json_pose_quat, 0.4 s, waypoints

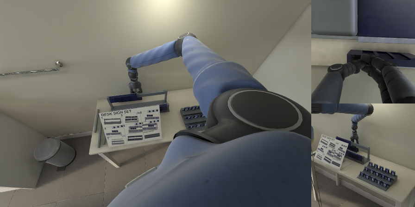R 839 -435 73, 5 -2 -100, 54 84 1, 0, tips 0 -4 172, 15 3 175, -15 3 176. Base. Head -41 52. Camera 114 -56 955, 46 -40 -79, -65 -76 0
{"arm": {"position": [0.839, -0.435, 0.073], "rotation": [0.028, 0.280, 0.960, -0.001], "gripper": 0.000, "thumb": [0.000, -0.004, 0.172], "index": [0.015, 0.003, 0.175], "middle": [-0.015, 0.003, 0.176]}, "base": [0.000, 0.000, 0.000], "head": [-0.713, 0.905]}

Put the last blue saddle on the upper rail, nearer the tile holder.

{"arm": {"position": [0.811, -0.481, 0.068], "rotation": [0.028, 0.279, 0.960, -0.002], "thumb": [0.000, 0.022, 0.156], "index": [0.015, -0.019, 0.164], "middle": [-0.015, -0.018, 0.163]}, "head": [-0.710, 0.905]}
